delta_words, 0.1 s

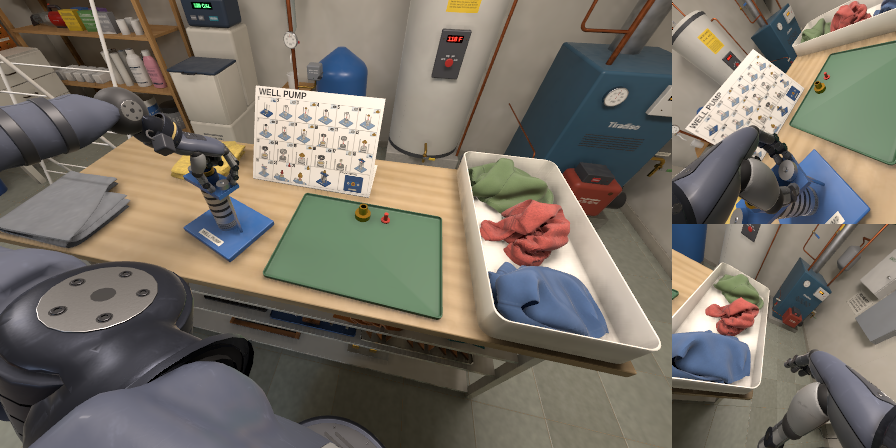R 536 312 107, 0 100 0, 59 0 81, 96, tips 15 -12 123, 21 106 124, 4 106 125, -13 107 122, -28 104 102. L -270 390 495, 0 100 -1, -72 -1 -69, 34, tips 15 -22 124, 24 -71 125, 6 -71 125, -10 -41 60, -22 -40 55. Base. Head 36 47. Camera 587, 0 73 68, 100 0 0

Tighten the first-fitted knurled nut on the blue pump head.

R right 0 tipaway 0 L right 1 up 1 away 1 tipaway 1 ccw 18t500500500i500500500m500500500r500501505l501500501 B500500500 E500500
